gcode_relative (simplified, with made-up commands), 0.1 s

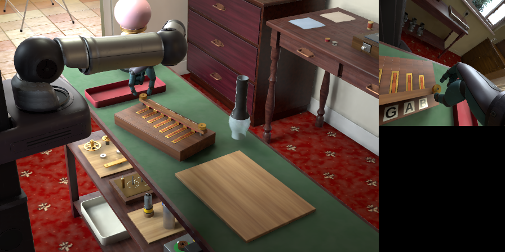R 497 293 95, 0 0 -100, -91 41 0, 18, tips 15 23 125, 15 70 125, 6 43 71, -10 40 62, -21 39 58. Base. Camera -311 -1161 940, 49 71 -51, 83 -56 2

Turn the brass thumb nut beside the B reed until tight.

G91 G1 X1.2 Y-0.5 Z-4.6 A0.1 B-0.1 C10.5 S18.2
M100 (little) -0.3 0.0 1.6
